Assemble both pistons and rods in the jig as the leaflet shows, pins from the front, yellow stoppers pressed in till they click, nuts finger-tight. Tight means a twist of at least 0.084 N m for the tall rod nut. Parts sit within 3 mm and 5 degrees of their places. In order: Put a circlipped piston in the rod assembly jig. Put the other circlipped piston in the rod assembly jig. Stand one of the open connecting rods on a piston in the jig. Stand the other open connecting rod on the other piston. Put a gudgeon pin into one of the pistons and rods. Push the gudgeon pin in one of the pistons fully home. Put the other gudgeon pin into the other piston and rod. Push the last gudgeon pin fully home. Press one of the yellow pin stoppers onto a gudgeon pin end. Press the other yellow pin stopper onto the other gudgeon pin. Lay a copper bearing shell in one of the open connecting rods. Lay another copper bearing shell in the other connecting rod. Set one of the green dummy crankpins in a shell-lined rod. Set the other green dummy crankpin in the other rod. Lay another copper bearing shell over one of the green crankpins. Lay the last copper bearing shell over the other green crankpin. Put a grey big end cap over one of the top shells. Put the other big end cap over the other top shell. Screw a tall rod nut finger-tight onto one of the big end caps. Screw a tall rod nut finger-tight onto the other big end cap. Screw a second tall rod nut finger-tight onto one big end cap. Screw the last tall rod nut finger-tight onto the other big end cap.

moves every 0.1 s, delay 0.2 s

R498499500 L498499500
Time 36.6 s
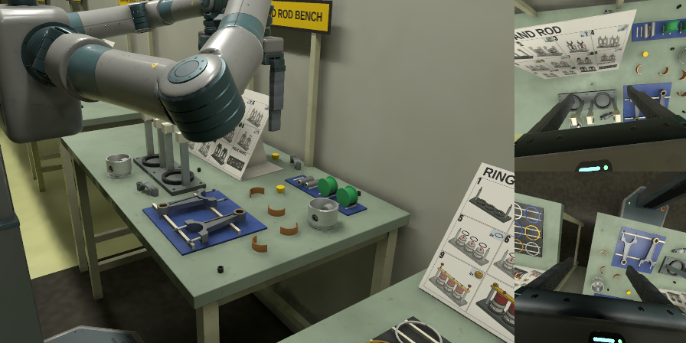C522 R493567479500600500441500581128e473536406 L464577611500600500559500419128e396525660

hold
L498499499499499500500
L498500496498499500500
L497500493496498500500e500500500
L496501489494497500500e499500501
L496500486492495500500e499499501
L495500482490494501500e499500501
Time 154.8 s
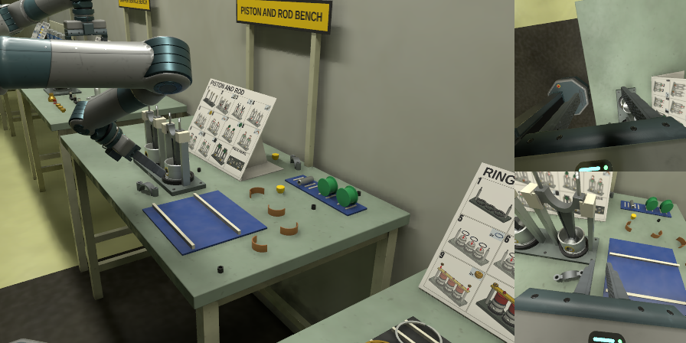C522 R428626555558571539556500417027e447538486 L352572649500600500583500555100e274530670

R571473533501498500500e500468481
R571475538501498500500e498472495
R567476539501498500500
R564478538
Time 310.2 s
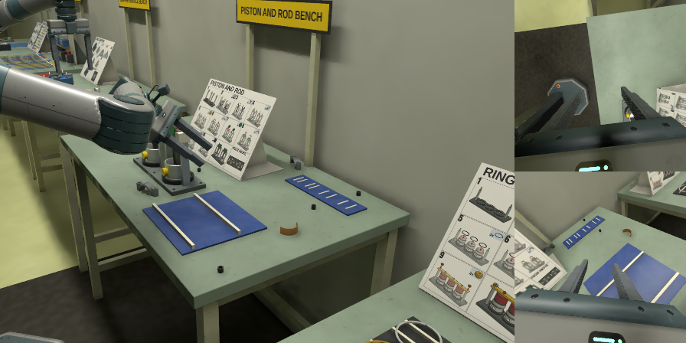C522 R465611544575566506477535409059e431562457 L338572659500600500582500557100e257530678

B545470500
B539475500
B530480499
B519487500
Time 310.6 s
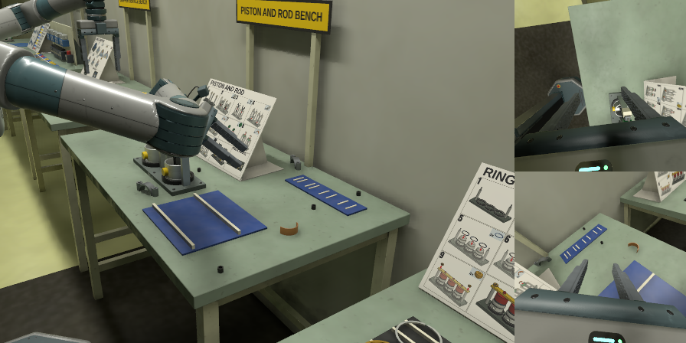C522 R489611543575566506476535409059e455562457 L362572658500600500583500556100e280530678

hold
hold
hold
hold
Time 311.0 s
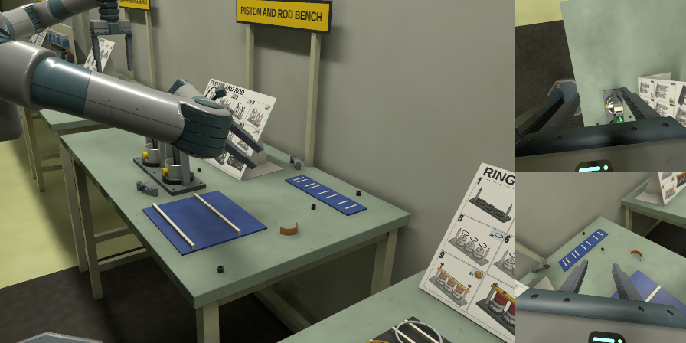C522 R497611543575566506476535409059e465562456 L370572658500600500583500556100e290529678

hold
hold
hold
hold
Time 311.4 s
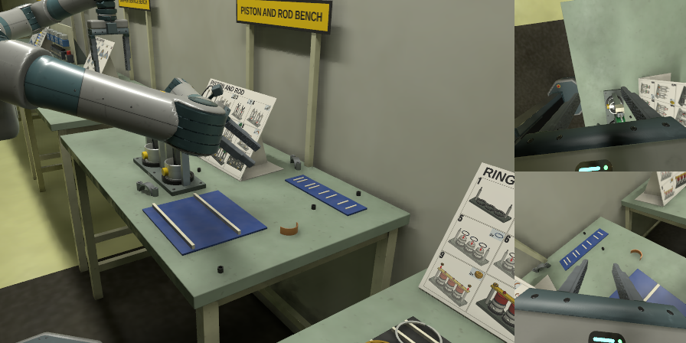C522 R496611543575566506477535409059e465562457 L369572658500600500583500556100e290530678

hold
hold
hold
hold
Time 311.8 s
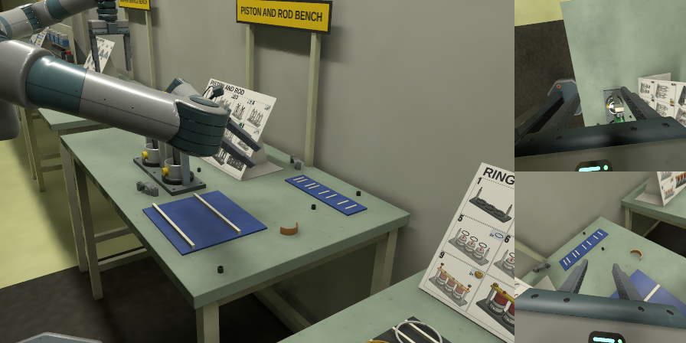C522 R496611543575566506477535409059e465562456 L369572658500600500583500556100e290530678

hold
hold
R504501492502502503500
R509505485503503506500
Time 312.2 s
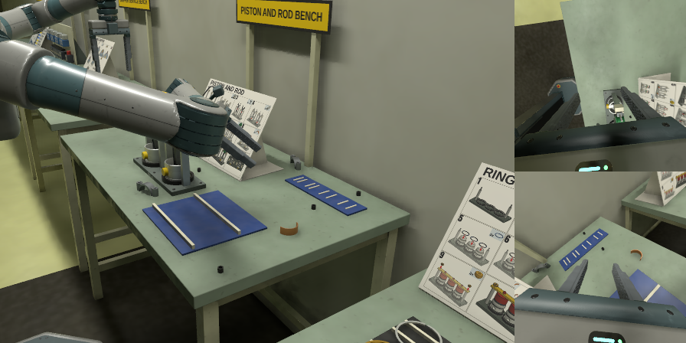C522 R496611543575566506477535409059e465562456 L369572658500600500583500556100e290530678

R516509475506507512500
R520513469508510518500
R523514463511514524500
R525516460512518529500
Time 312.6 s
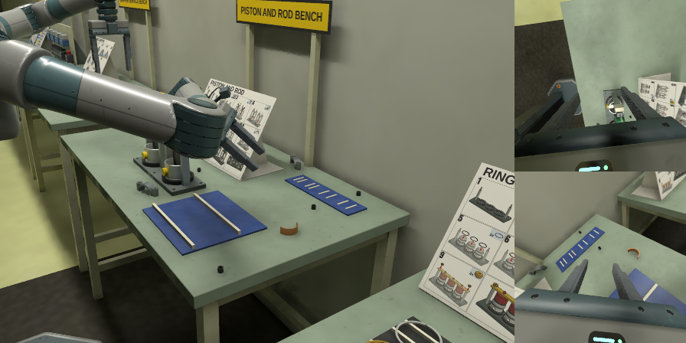C522 R500613538568573505468536412059e464562450 L369572658500600500583500556100e290530678

R525516458512521533500
R524516458511524535500
R523516458509525534500
R523516459506524532500
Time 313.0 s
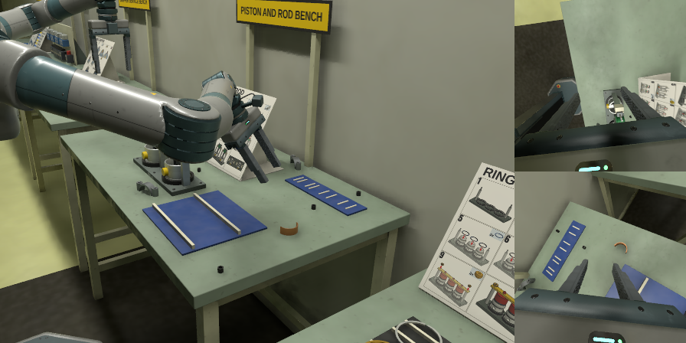C522 R508619526542591503440530426059e463559441 L369572658500600500583500556100e290530678

R521519462504522529500
R520521465502519525500
R516525472501515518500
R512527478500510512500
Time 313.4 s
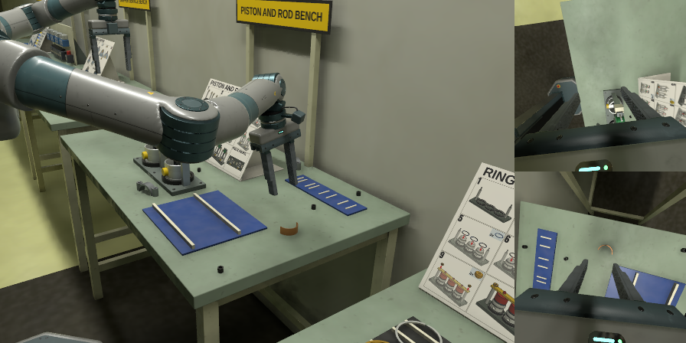C522 R516625514511599501417509444059e463559441 L369572658500600500583500556100e290530678

R507526486
R504522492
R502514496
R500508498
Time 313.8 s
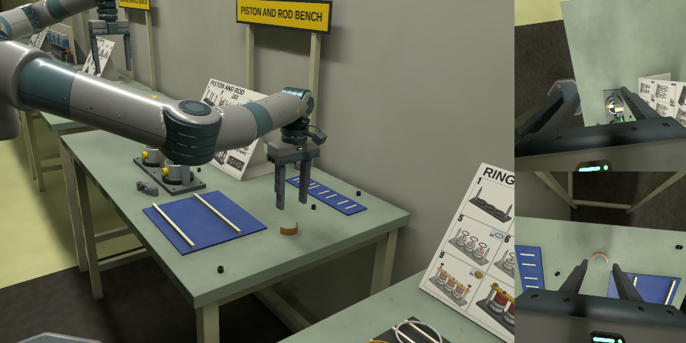C522 R519632509500600500412500452059e463561444 L370572658500600500583500556100e290530678

hold
hold
hold
hold
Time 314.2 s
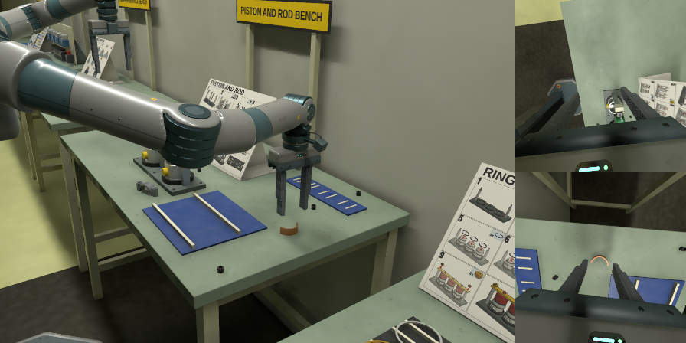C522 R519635508500600500412500452059e463563444 L369572658500600500583500556100e290530678

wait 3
R499507499500501500506
R499516499500502500500
R499525499500503500500
R499530499e499511508
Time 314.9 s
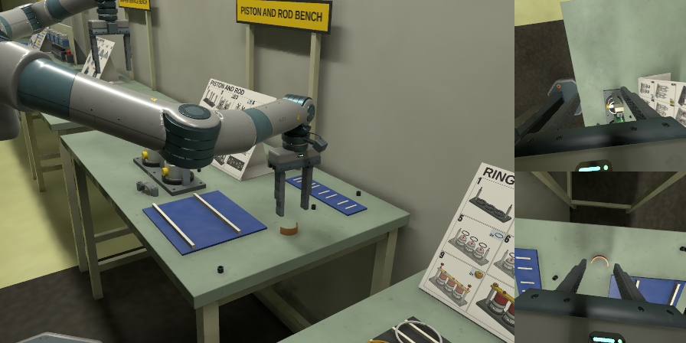C522 R519636508500600500412500452065e463563444 L369572658500600500583500556100e290530678

R499528499
R499523500
R499514500
hold
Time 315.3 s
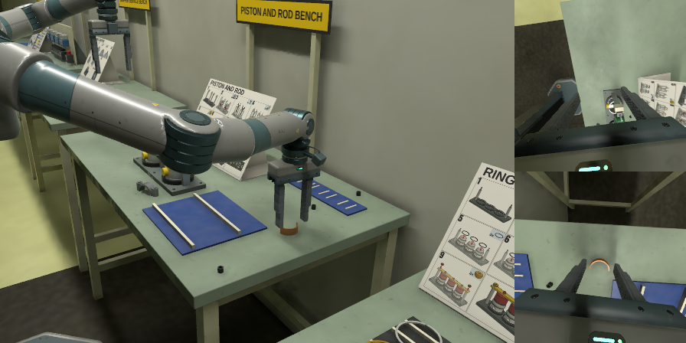C522 R519646508500600500411500454065e462567446 L370572658500600500583500556100e290530678

R499502499
hold
hold
R499499499501500500460
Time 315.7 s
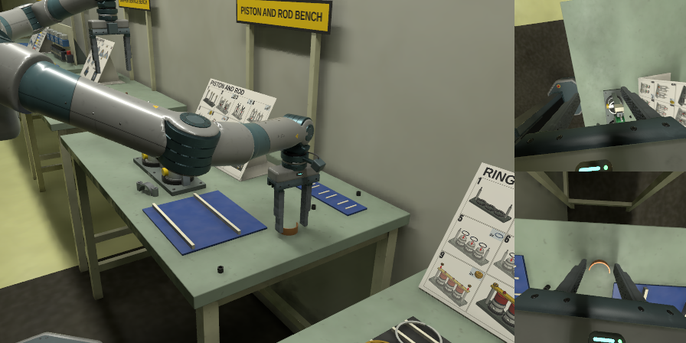C522 R519647508500600500411500454065e462567446 L369572658500600500583500556100e290530678

R499499499501500500460
R499499499500500500460
R499499500500500500490
R499499500500500500490
R499499500500500500490
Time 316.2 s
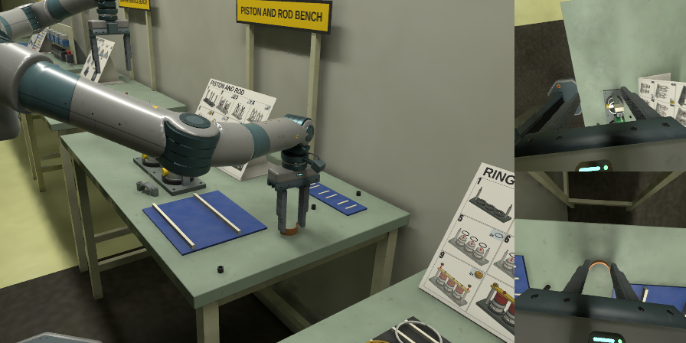C522 R519647508500600500411500454050e462567446 L369572658500600500583500556100e290530678

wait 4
R499490499
R499480499
R500470499
R499465499
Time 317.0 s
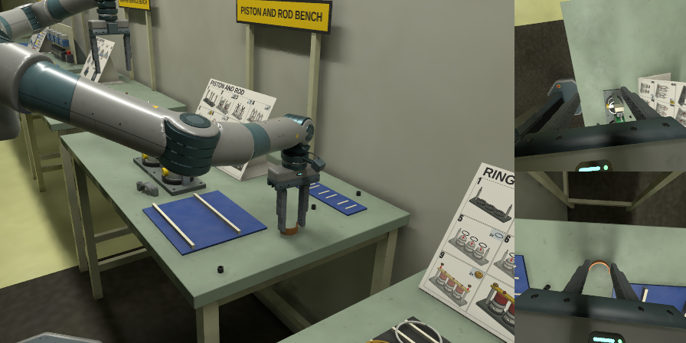C522 R519647508500600500411500454050e462567446 L369572658500600500583500556100e290530678

R499467500
R499472500
R499482499
hold
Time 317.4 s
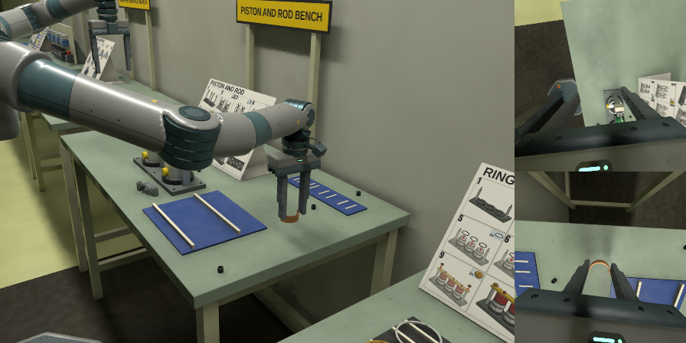C522 R519637508500600500411500454050e463564444 L369572658500600500583500556100e290530678

R499495499
hold
hold
hold
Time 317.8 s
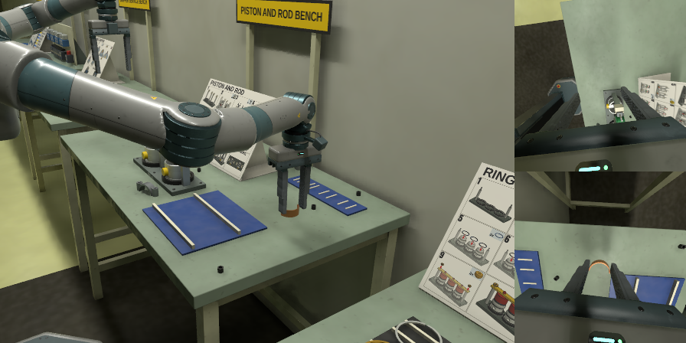C522 R519634508500600500411500454050e463562444 L369572658500600500583500556100e290530678

hold
B498505500
B493514500
B488525500
B484534500
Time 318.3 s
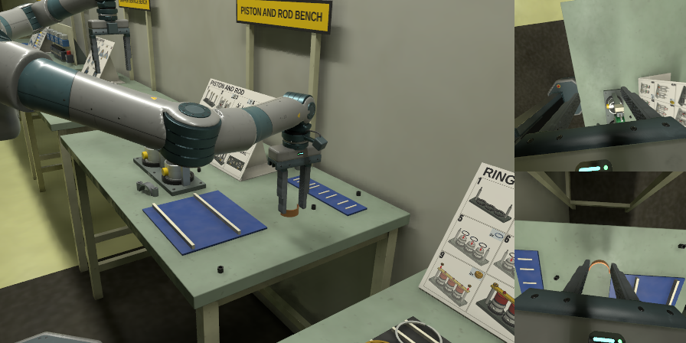C522 R518635509499600500411500454050e461562445 L368572659499600500583500556100e288529679

B480543500
B476551500
B473556499
B472560499
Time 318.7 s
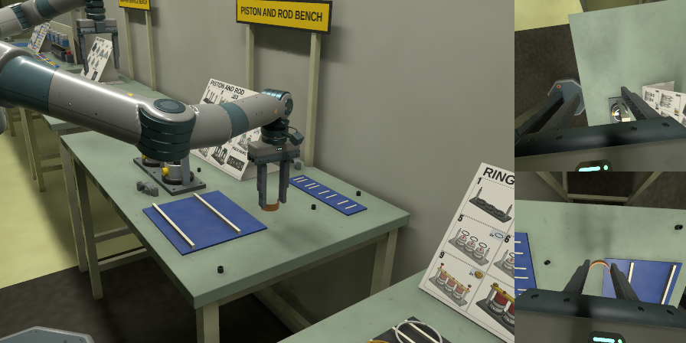C522 R501634519500600500411500454050e445562455 L351572669500600500583500556100e272530689

B470562500
B470563500
B470562500
B472560500
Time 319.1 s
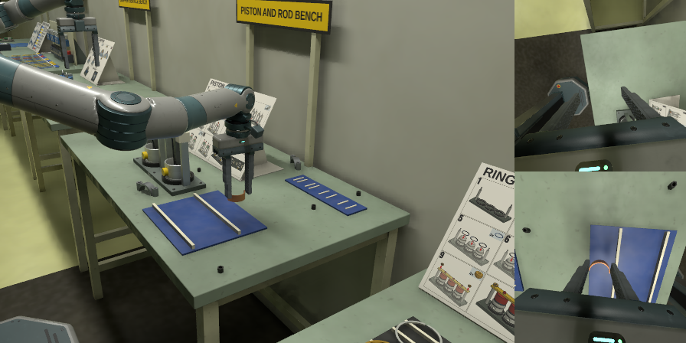C522 R477634534500600500411500454050e421562470 L328572684500600500583500556100e249529704

B474555500
B478548500
B481540500
B485531500
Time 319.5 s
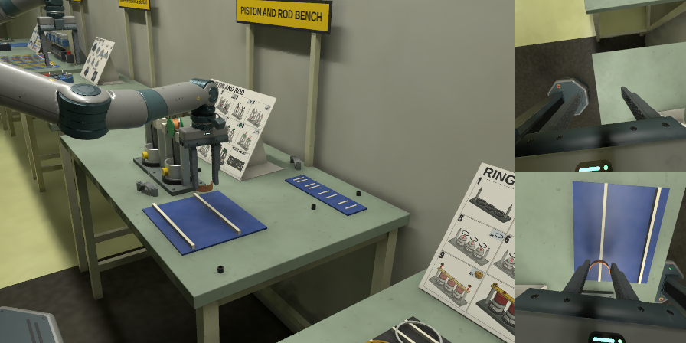C522 R457633546500600500411500455050e404562480 L308572697500600500583500556100e232530715

B489522499
B495512500
hold
hold
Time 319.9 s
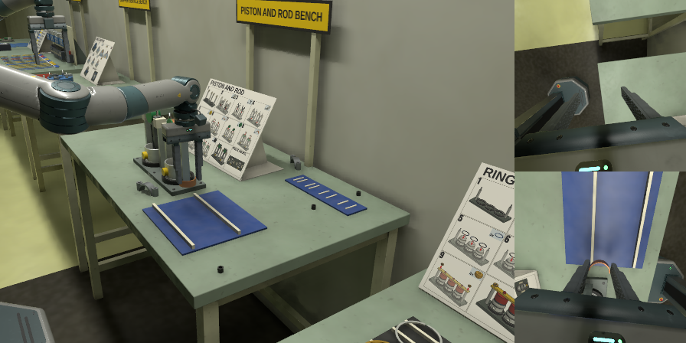C522 R446633553500600500411500455050e390562489 L296572704500600500583500556100e218530723

hold
hold
hold
hold
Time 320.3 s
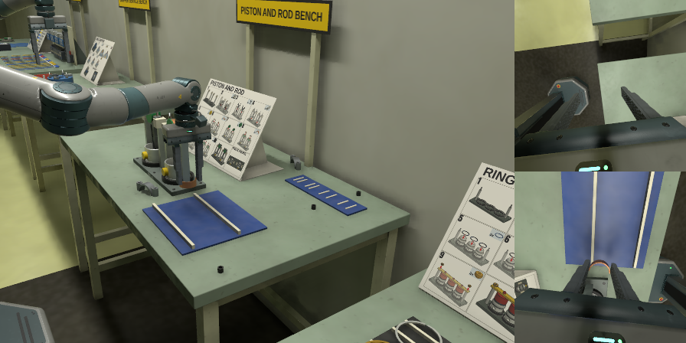C522 R447634553500600500411500455050e390562489 L298572703500600500583500556100e218530723

hold
hold
R498499500
R491498503501497498500 L499499499
